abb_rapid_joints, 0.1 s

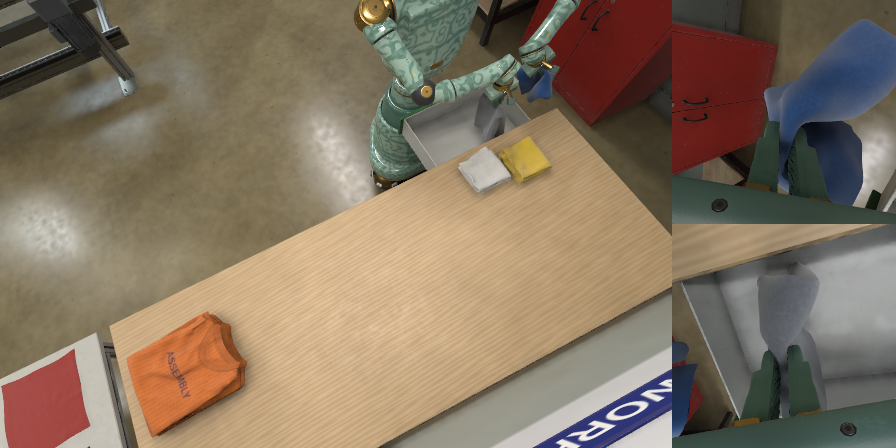R joints 62 -7 -79 80 89 -107 116, 386 139 898, 1 16 -99, -1 -99 -16, 9. L joints 70 62 -101 123 94 -132 116, 335 399 889, 1 62 -79, -1 -79 -62, 9. Torso joints 367. Base. Camera 1032 -762 2189, -36 8 -93, 44 89 -9
T_ROB_R: MoveAbsJ [62.2,-7.1,-78.6,79.7,89.1,-107.2,116.0], vmax, fine, tool0;
T_ROB_R: g_MoveTo 8.7;
T_ROB_L: MoveAbsJ [70.3,62.0,-101.4,122.6,93.9,-132.2,115.8], vmax, fine, tool0;
T_ROB_L: g_MoveTo 9.3;
Set_torso [367.3];
Set_base [0.0,0.0,0.0];

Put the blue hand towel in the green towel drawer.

T_ROB_R: MoveAbsJ [60.0,-2.3,-77.6,84.5,87.2,-104.3,113.8], vmax, fine, tool0;
T_ROB_R: g_MoveTo 4.7;
T_ROB_L: MoveAbsJ [70.4,61.9,-101.5,122.6,94.0,-132.4,116.1], vmax, fine, tool0;
T_ROB_L: g_MoveTo 5.4;
Set_base [0.0,0.2,0.0];
